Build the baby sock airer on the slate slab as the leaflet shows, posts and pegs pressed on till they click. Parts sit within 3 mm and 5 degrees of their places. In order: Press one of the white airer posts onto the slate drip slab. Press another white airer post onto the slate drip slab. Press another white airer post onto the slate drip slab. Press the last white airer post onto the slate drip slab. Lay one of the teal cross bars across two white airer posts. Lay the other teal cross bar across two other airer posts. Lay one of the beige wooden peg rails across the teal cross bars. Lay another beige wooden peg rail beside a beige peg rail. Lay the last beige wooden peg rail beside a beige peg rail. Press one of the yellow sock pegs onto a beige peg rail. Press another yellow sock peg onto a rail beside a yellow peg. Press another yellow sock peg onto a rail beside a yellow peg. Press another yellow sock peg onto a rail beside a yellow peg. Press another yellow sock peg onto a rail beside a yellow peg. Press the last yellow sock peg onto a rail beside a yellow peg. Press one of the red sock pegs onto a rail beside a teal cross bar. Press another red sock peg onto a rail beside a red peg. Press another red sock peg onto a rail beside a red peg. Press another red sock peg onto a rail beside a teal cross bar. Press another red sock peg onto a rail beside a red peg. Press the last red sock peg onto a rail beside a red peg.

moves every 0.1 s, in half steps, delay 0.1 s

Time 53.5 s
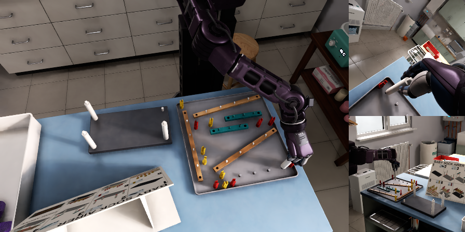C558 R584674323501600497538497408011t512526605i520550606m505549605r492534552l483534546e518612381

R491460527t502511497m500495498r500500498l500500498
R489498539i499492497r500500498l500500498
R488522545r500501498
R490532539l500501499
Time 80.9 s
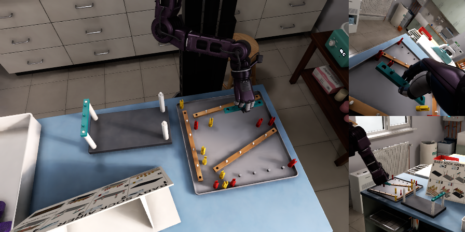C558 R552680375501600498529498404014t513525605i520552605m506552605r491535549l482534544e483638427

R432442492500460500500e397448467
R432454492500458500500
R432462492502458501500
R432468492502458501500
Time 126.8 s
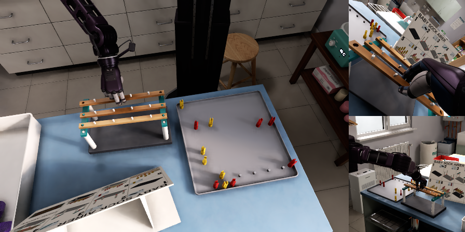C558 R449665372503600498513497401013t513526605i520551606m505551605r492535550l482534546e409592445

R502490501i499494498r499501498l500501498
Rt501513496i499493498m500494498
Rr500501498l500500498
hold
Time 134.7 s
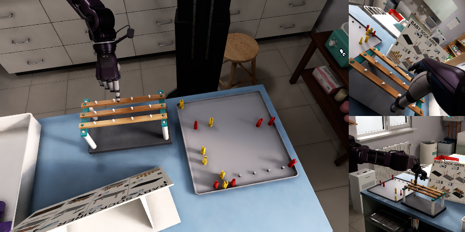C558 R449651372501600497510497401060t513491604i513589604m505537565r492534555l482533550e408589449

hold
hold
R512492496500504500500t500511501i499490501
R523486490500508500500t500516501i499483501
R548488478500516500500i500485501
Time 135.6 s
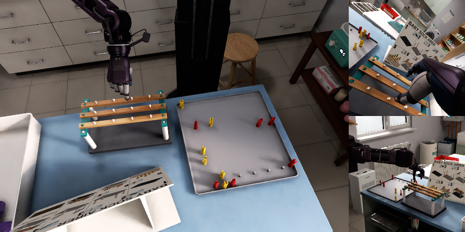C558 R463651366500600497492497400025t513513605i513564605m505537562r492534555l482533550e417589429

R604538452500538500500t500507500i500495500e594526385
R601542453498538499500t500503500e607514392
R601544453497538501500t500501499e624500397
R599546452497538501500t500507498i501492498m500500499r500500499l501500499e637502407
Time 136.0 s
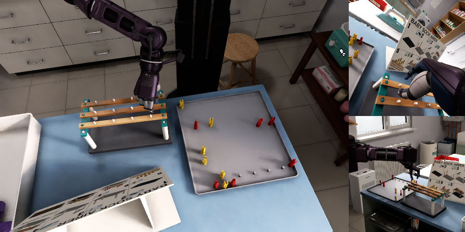C558 R482659356499600497467497406014t513521605i513558605m505537562r492534555l482533550e437592408

R599546454499536502500t500503499i500497499m501500500r500499500l501500500e633522429
R598554456499536502500t500506499i500494499m500500499r500500499l501500499e631548448
R593554458499534502500t500497501i499503501m500500501r500500501l500500501e632556463
R589562461497532501500
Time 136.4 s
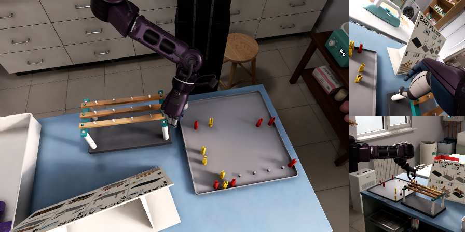C558 R500669346498600498445497416006t513526603i513552604m506537561r492534555l482533549e463598396

R582562464497530501500
R568560471498524499500
R550556479498518499500i500501500e588566517
R529546488498510499500e559558520
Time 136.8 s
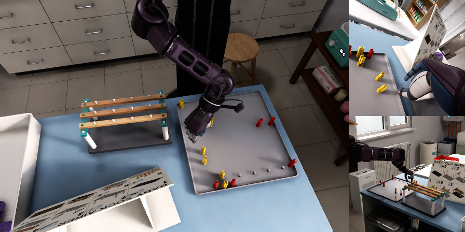C558 R515680339497600498431496428011t513522604i512556605m505537563r492534556l482533550e485611396

R512538496500506500500e536550519
R503522499
hold
hold
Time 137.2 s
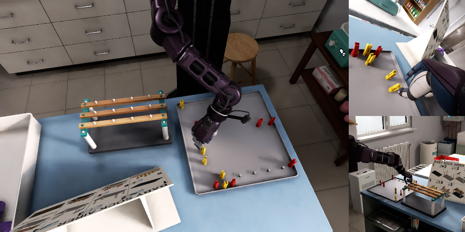C558 R517687338497600498428496431012t513522604i513556605m505537563r492534556l482533550e489617399

hold
R501520503497500501500t500505500i500496500
R501542503e520536519
R501548503i501496500e525542523
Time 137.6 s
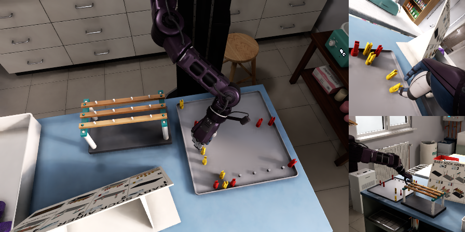C558 R517690338497600497428495431007t513525604i513554605m505537563r492534556l482533550e491620400

R501534503500502500500t500504500i501495500e520532519
R501516503t500504500
Rt500504500i500495500
Rt500504500i500495500
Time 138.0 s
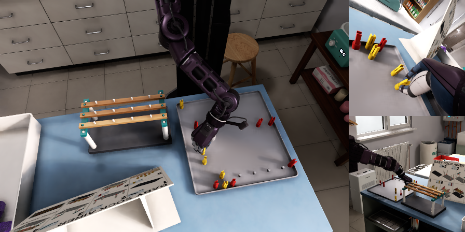C558 R517695338497600497428496431001t513530604i514549605m505537563r492534556l482533550e494624402

Rt500501500
Rt500504498i501496498m500500499r500500499l500500499
Rt500508497i501493497m500500497r500500497l500500498
Ri501494497
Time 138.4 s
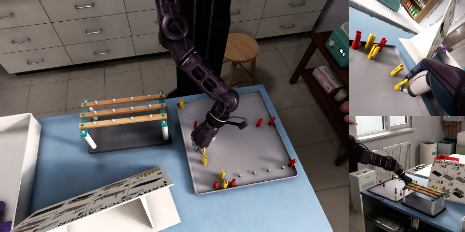C558 R517695338497600497428496431000t513530604i514547605m505537561r492534555l482533549e494624402

Rt501508498i501493498m500500497l501500498
R501496503m500500497r500500498l501500498
R501482503r500500498
R500460500m500500497r500500498l500500498
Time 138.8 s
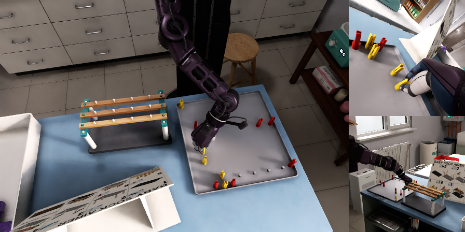C558 R517694338496600497428495431000t513531604i513547606m505537558r492534552l483533547e493624402

R498432499498498499500e459452474
R489410500498496499500m500500498r500500498l500500498e447414461
R465400507500488500500e422388459
R436400513502480501500e397374471
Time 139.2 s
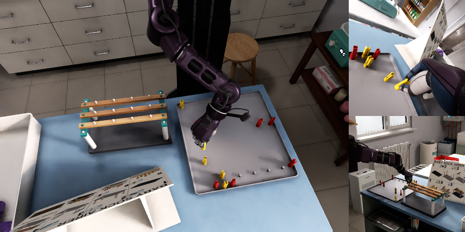C558 R515680338497600496430495429000t513531604i513547606m506537555r492534550l482533545e483610396

R413406518502470501500e380380488
R400420522502466501500
R391430523502464501500
R387436523502462501500
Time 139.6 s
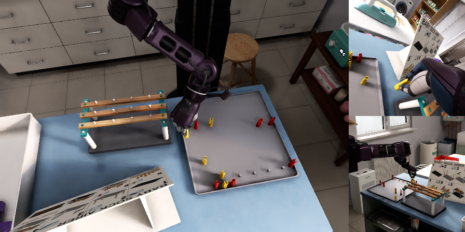C558 R497664342497600495446494416000t513531604i513547606m506537555r492534549l482533545e459591397

R384444524503460499500
R384452524501458498500e372458575
R381458523500458500500e380460587
R381466523500458500500e396470591
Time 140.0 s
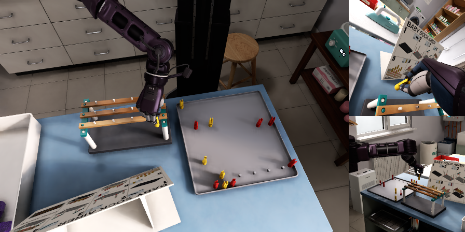C558 R474654346499600495471495404000t513531604i513547606m506537555r492534549l482533545e434582410

R378474524500458500500e404490597
R382484523500458500500e418502596
R398500521500464500500e440516577
R418514516500470500500e459520559
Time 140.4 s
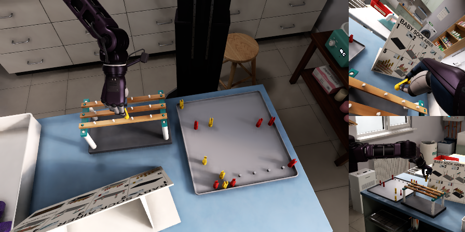C558 R452651350501600495498495400000t513531604i513547606m506537555r492534549l482533545e418582428

R447524509500480500500e478518532
R472528506e494510510
R492520503e500504500
Re501502498
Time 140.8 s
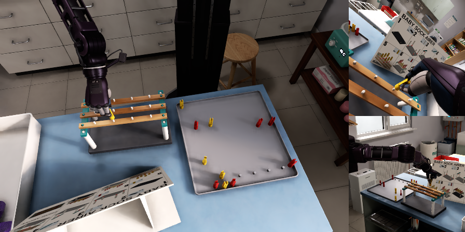C558 R444656351501600495507495400000t513531604i513547606m506537555r492534549l482533545e416584432

hold
hold
hold
R504500502499498502500
R504500502497498503500
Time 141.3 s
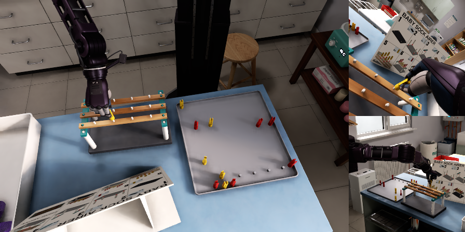C558 R444656351501600495506495400000t513531604i513547606m506537555r492534549l482533545e415584431

R506502502496498505500
R503506503
R504510502
R502510501
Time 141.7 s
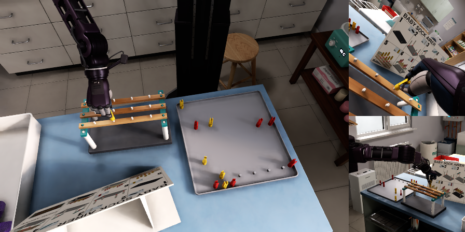C558 R444657352499600493508493401000t513531604i513547606m506537555r492534549l482533545e415585432

R502512501
R501512503
R503512503
R504510502
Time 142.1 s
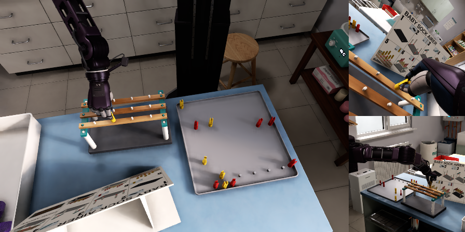C558 R444659352499600493508493401000t513531604i513547606m506537555r492534549l482533545e416587431

R504510502
R502512501
R502514501
R502516501
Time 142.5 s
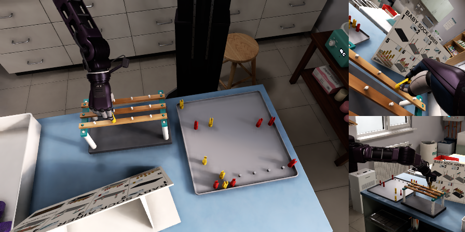C558 R444661352499600493508493401000t513531604i513547605m506537555r492534549l482533545e416588431

R502514501
R501518503
R500522500
R500526500
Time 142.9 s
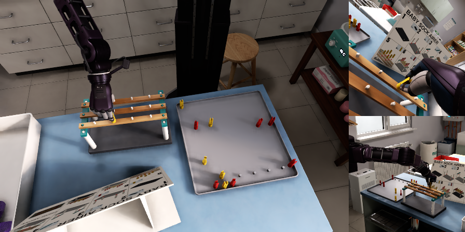C558 R445662352499600492508493401000t512532604i513548606m506537555r492534549l482533545e416589430

R501502498500500500500
hold
hold
R502504501502500501500
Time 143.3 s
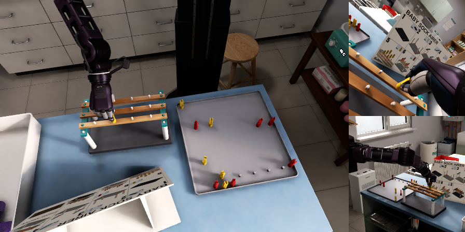C558 R444662351499600492508492401000t512531604i513547605m506537555r492534549l482533545e416589431

hold
hold
R499502502t501506498i501494498m500500499r500501499l500501499
R501500503t500503499i500498499
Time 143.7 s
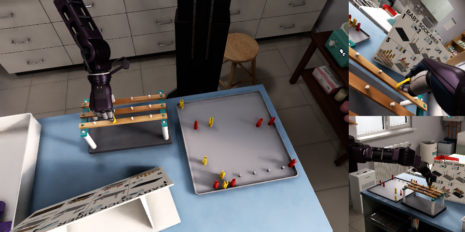C558 R444662352499600493508493401000t512531604i513547606m506537555r492534549l482534544e416588431

R502496501t500499500i500501500m500500501r500499500l500499500
R502494501t500497500i500502500m500500501r500499501l500499501
R502488501t500495500i499504500
R506484502t500491500i499509500m500500502r500500503l500500501
R517480505500502500500t500494500i499507500m500499503l501499502
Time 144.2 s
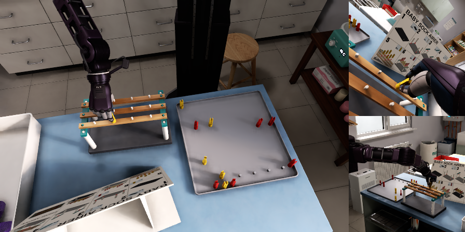C558 R444661351499600493508493401004t512527604i513551605m506537556r492533550l482533545e415588431

R537480509m500499503l501499502
R564484513502504501500i500501500m500499503r500500502
R590490517503504499500m500499503l500500501
R608496520503504499500m500500502r500500502l500500502e524506462
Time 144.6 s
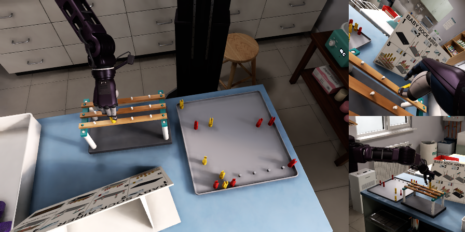C558 R452657353499600494506494400011t512522604i512557606m506536560r492533553l483532547e417588429

R618500522501504498500e536506450
R625506523500506500500m500501501e544508440
R623512522500506500500r500500501l500500501
R624516525502506501500
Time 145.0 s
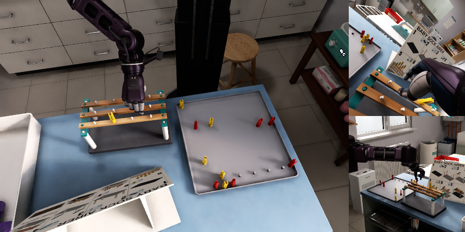C558 R474658357499600494502494400012t512522604i513557606m506536561r492533554l482532549e425589418

R622520524503504499500m499501501r500501501
R621526526503504499500l500501501e580530436
R618532524501504498500e587534440
R616540523500504500500e594540445
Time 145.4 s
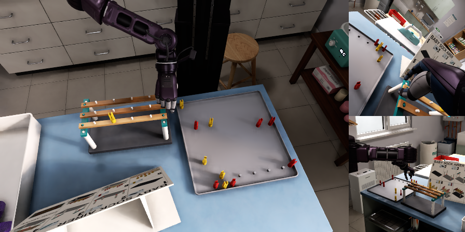C558 R497662361500600496499496400012t512522604i513557606m505537562r492534555l482533550e440595406

R610548521500504500500e602538451
R604560521500504500500e604534458
R590568517500504500500e596544472
R568574515e574552487
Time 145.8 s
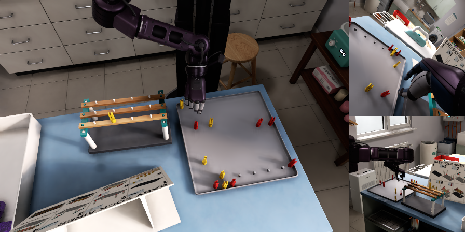C558 R518672365499600496496496400012t512522604i513557606m505537562r492534555l482533550e459603398

R547570511501502498500
R525560508
R511544505
R503526503e503528508
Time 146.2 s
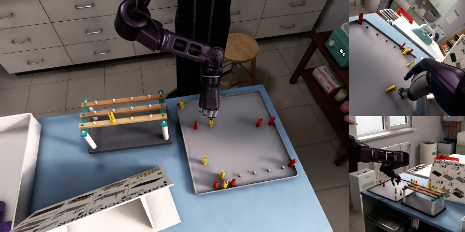C558 R526685366500600497495497400012t512522604i513557606m505537562r492534555l482533550e466612398

hold
hold
hold
hold
R502520501499498502500t500504500i500494500
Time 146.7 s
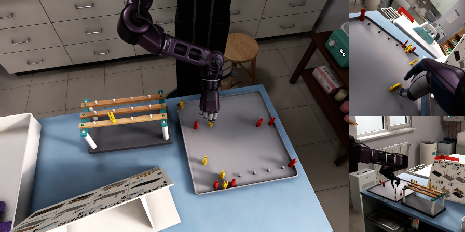C558 R526687367500600496495497400012t512522604i513557606m505537562r492534555l482533550e466614399

R503540499497496501500
R502546501t500504500i500494499
R502534501497498501500t500504500i501493499
R501516503
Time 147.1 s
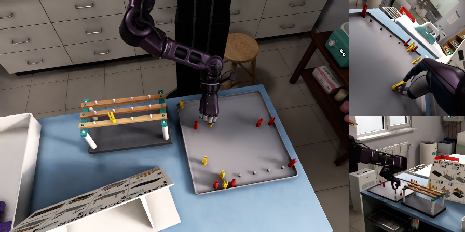C558 R526694366500600496497496400005t512526604i513550605m505537562r492534555l482533550e468619400

Rt500504500i500496500
R501500503t500504500
Rt500502499i500498499
Rt501506498i501493497m500500497r500500498l500500498
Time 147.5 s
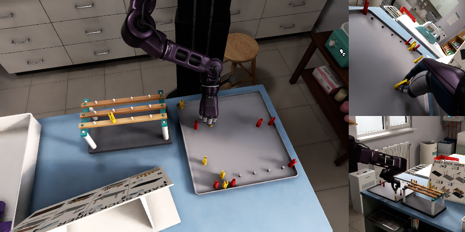C558 R526695366499600495497495400000t512529605i513547606m505537562r492534555l482533550e468619400

hold
Rt501507498i501493498r500500497l501500498
R502490501m501500497l501500498
R502472501r499500498
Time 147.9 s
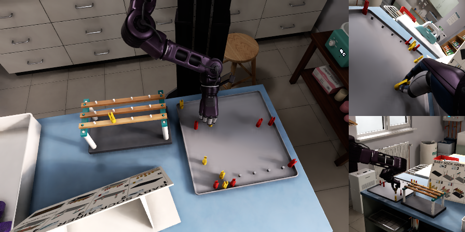C558 R526695366499600495497495400000t513529604i514546605m505537560r492534553l482533548e468619400

R500446500m500500497r499500498l500500498e487462488
R497422501e480446485
R483404500500498500500m500500498r500500498l500500498e465428486
R462394498e453404487
